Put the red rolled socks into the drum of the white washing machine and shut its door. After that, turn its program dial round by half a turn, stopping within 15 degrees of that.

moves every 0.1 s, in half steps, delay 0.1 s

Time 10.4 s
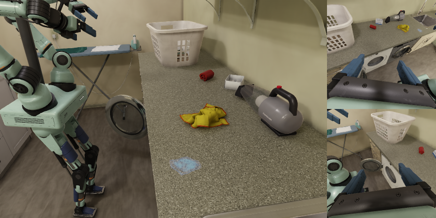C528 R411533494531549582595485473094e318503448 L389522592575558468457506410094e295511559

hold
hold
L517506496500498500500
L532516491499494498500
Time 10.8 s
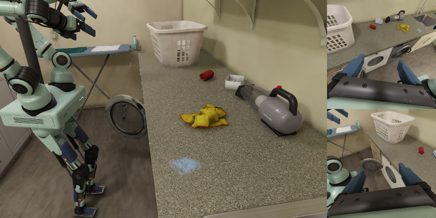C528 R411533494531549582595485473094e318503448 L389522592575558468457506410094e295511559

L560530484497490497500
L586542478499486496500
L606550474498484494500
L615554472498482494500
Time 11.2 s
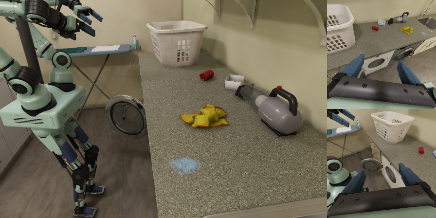C528 R411533494531549582595485473094e318503448 L401527589578556472463506407094e298509558

L615556472498480494500
L613556470498480494500
L615556472496480493500
L616556471496482493500
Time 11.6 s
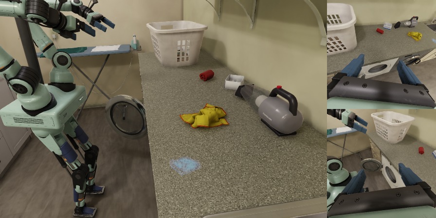C528 R411533494531549582595485473094e318503448 L424539583583553482476505403094e308503561

L616556470498482494500
L616556470498482494500
L616554470498482494500
L617554472498484494500
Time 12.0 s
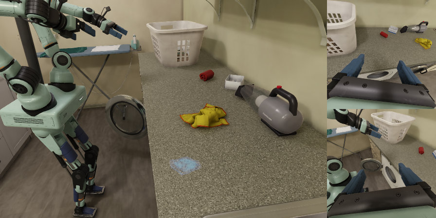C528 R411533494531549582595485473094e318503448 L444549578586550491487504401094e323498571

L617552472498484494500
L619550474498486494500
L619550474498486494500
L620548472498488494500
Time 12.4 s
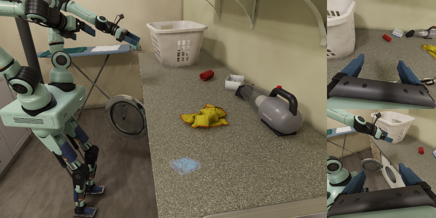C528 R411533494531549582595485473094e318503448 L465559574588548498496503400094e346499585

L620548472499488496500
L622548474499490496500
L623548475499490496500e638564528
L623548475499490496500e633574519
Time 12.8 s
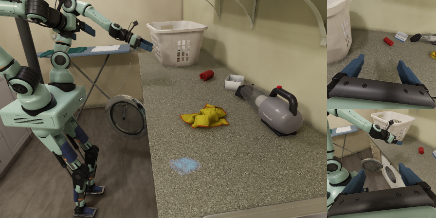C528 R411533494531549582595485473094e318503448 L484567570589546503502502400094e366504591

L621546477499492496500
L623546478499492496500
L623544478499494496500
L623548478497494497500
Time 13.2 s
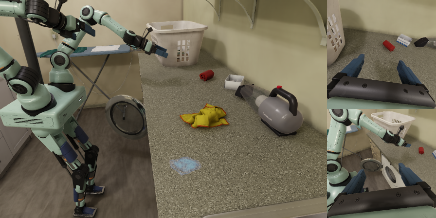C528 R411533494531549582595485473094e318503448 L505575566589545507508501400094e389518593

L623546478499494498500
L623546478500494497500
L620544478500494497500
L618544479499494496500
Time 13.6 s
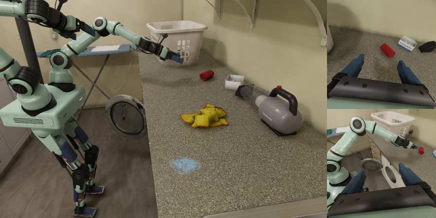C528 R411533494531549582595485473094e318503448 L527584562589544511512501401094e407534586

L601536483499494496500
L579528486
L548516491500498497500
L525506495
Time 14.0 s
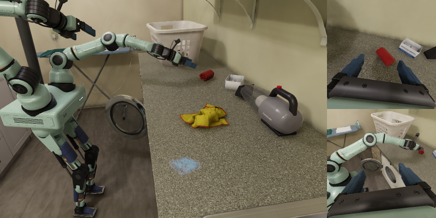C528 R411533494531549582595485473094e318503448 L544591559589543513515500401094e420557570

hold
hold
hold
L508500506502500493500
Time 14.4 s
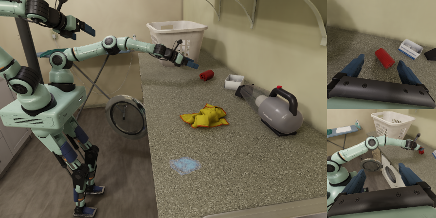C528 R411533494531549582595485473094e318503448 L545591559590543513515500401094e421559569

L513502513503498485500
L524506522505498472500
L531510524506498464500
L533510524506500461500
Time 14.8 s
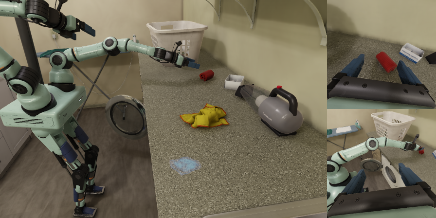C528 R411533494531549582595485473094e318503448 L549592562594529516516500401094e421562568

L532510523506500461500
L527510519504500468500
L519514513504500476500
L511518509501500486500
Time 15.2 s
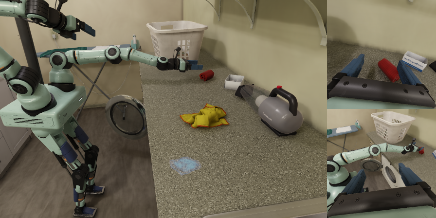C528 R411533494531549582595485473094e318503448 L554594566598509516516500401094e423576565

L504522505502500493500
L500524503
L495524504500500500500
L489520512500498506500
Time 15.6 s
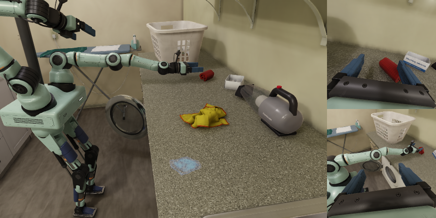C528 R411533494531549582595485473094e318503448 L554597566599506516516500401094e423582563

L480516520498498510500
L474510525499496514500
L471510527497498515500
L474504525497498518500
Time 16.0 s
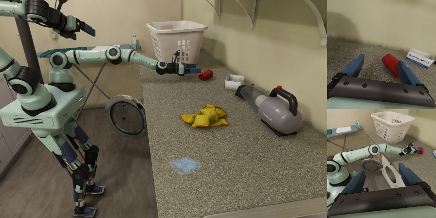C528 R411533494531549582595485473094e318503448 L550600570598513517518500402094e422571572

L477496525497498518500
L480482520495498519500
L481470518497498521500
L483462517497500521500
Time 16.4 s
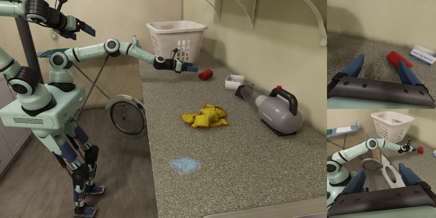C528 R411533494531549582595485473094e318503448 L546598574595525518519500402094e420561577

L486464514497500521500
L491478511
hold
hold
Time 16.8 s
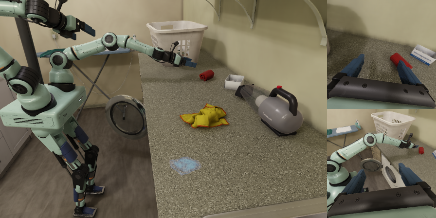C528 R411533494531549582595485473094e318503448 L544593576592534518519500402094e418554577

L500500500
hold
L502498499
L509500492499502493500
L520500480503502485500
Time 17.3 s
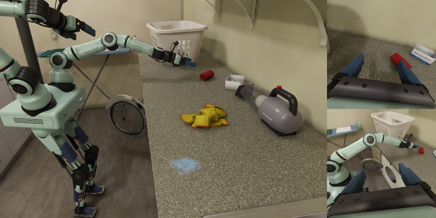C528 R411533494531549582595485473094e318503448 L545593576593533517518500402094e419555576

L534502469504502473500
L545500460506502466500
L545502460506504466500
L536506465504504471500
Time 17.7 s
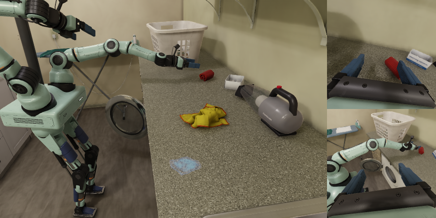C528 R411533494531549582595485473094e318503448 L552593569597516517517500401094e422568570

L522514479502502480500
L511522488501500489500
L503528497
L502528499
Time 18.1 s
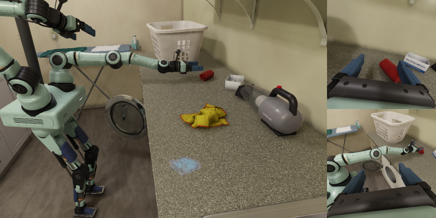C528 R411533494531549582595485473094e318503448 L554597567598507516516500401094e423582563

L500518500e499518493
L499510498e499506498
Le501492507
hold
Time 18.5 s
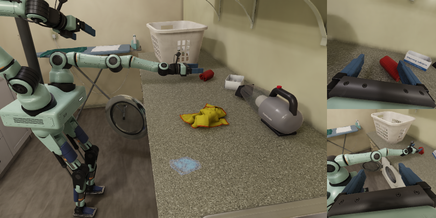C528 R411533494531549582595485473094e318503448 L554599566598507516516500401094e423584562

hold
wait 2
L500502500
L500504500
L498506501
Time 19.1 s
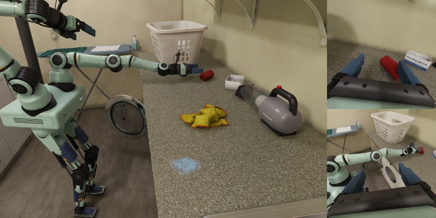C528 R411533494531549582595485473094e318503448 L554599566598507516516500401094e423584562

L500508500
L498506501
L498508501
L498504501
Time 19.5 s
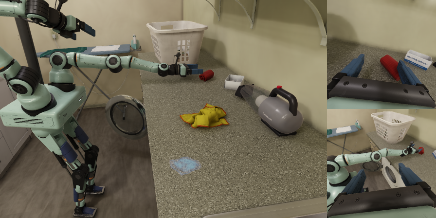C528 R411533494531549582595485473094e318503448 L554601566598507516516499401094e422585562

L498506501
hold
hold
L500502500
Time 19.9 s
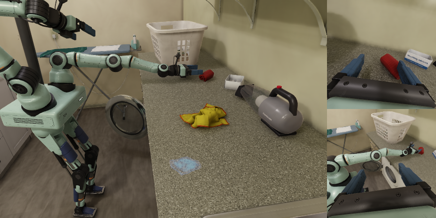C528 R411533494531549582595485473094e318503448 L554601567598507516516500401094e423584563

hold
hold
L495502504
L492502509
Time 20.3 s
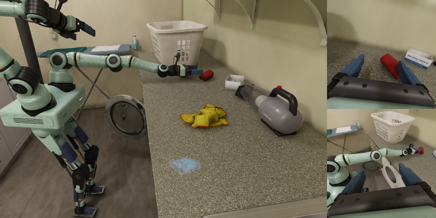C528 R411533494531549582595485473094e318503448 L554601567598507516516500401094e423583563

L489504515
L487506516
L486508517
L486506517
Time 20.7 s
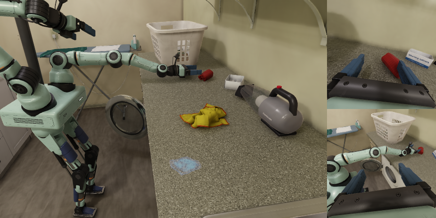C528 R411533494531549582595485473094e318503448 L552602569598507516516500401094e423577570

L491506511
hold
hold
hold
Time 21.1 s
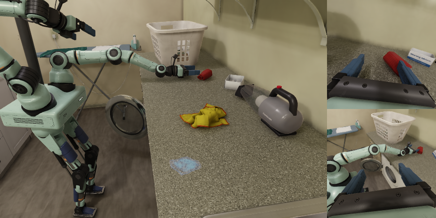C528 R411533494531549582595485473094e318503448 L550603571598507516516500401094e422575573

L497502505500500506500
L492504512499500511500
L488504520499500514500
L487506522499500517500
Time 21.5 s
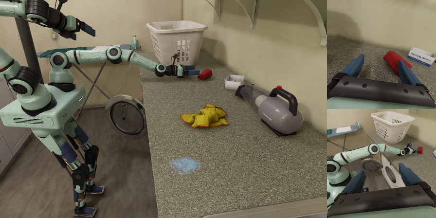C528 R411533494531549582595485473094e318503448 L549603572598510516516500401094e422572575

L487506522499500517500
L487504519499500514500
L490504513498502510500
hold
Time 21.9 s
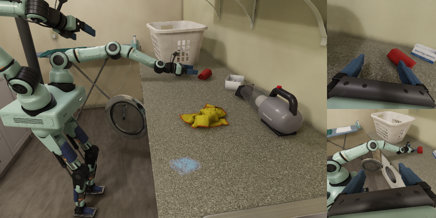C528 R411533494531549582595485473094e318503448 L547604576597520516516500401094e421567578

hold
hold
hold
hold
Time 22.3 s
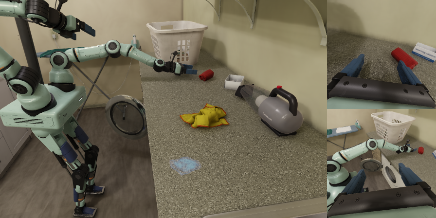C528 R411533494531549582595485473094e318503448 L547605576597521515515500401094e421566579

L502488496503498495500
L504474492504498489500
L513458478505498481500
L523454468503498479500
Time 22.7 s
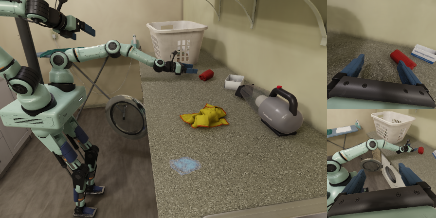C528 R411533494531549582595485473094e318503448 L547601575598515516516501401094e421566578

L532470463503498485500
L534490466
L526510475500498497500
L515520487
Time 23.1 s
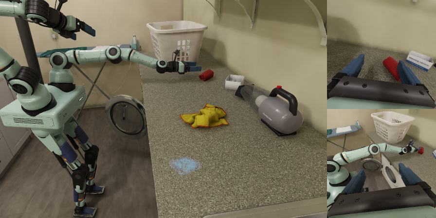C528 R411533494531549582595485473094e318503448 L553597569598509517517501401094e422573570

L505524496
L502524499
L498516501
L497510503
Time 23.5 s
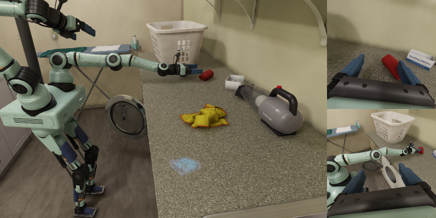C528 R411533494531549582595485473094e318503448 L554602568598508518518500402094e423583563

L494502508
L490502513
L487504516
L486504517
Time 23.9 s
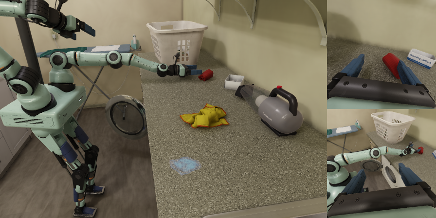C528 R411533494531549582595485473094e318503448 L552602570598508518518500402094e423578568

L489502512
hold
hold
hold
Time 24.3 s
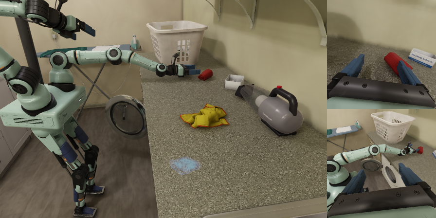C528 R411533494531549582595485473094e318503448 L551602571598508518518500402094e422575571

L498504504500502503500
L495506507500502506500
L493510511499502508500
L493510511499500508500
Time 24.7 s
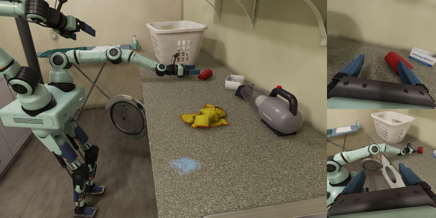C528 R411533494531549582595485473094e318503448 L550603572598511517517500401094e422574573

L493514511499500508500e498482507
L493512511498500507500e498484504
hold
hold
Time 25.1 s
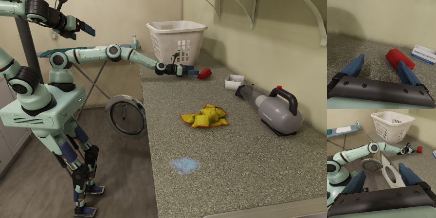C528 R411533494531549582595485473094e318503448 L549605574598514517517500401094e422571574

hold
L500500500501500502500
hold
hold
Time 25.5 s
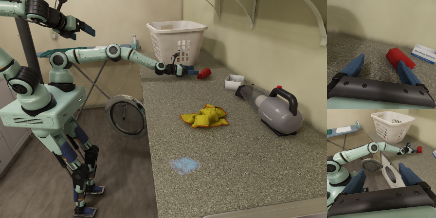C528 R411533494531549582595485473094e318503448 L549605574597515517517500401094e422571574

L500506503500500506500
L497508505499500511500
L496510508499500514500
L497512505497500515500
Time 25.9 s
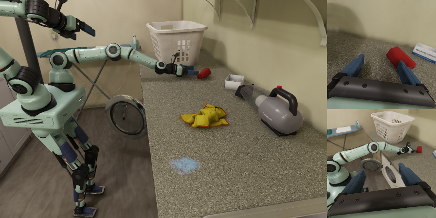C528 R411533494531549582595485473094e318503448 L549606575597519516517500401094e422570574

hold
hold
hold
hold
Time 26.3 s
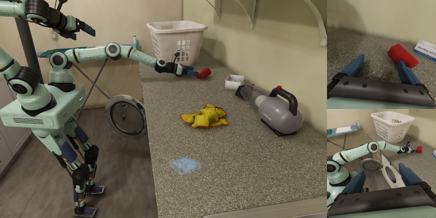C528 R411533494531549582595485473094e318503448 L548607575596525516517500401094e422569574

L497498503
L495494507
L494492508
L494490508
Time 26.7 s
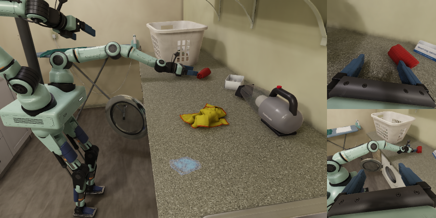C528 R411533494531549582595485473094e318503448 L548606576596525516517500401094e421567575

L492488509
L491482511
L489470515
L489456509500500497500
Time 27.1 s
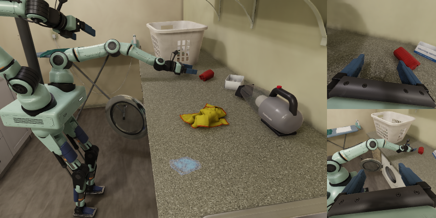C528 R411533494531549582595485473094e318503448 L546604578596525516517500401094e420563578

L506446485502500493500
L521448456502500490500
L530466439501500492500
L526484444
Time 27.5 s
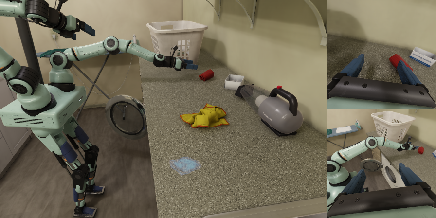C528 R411533494531549582595485473094e318503448 L548595573597520517517500401094e421561574

L515496464
hold
hold
hold
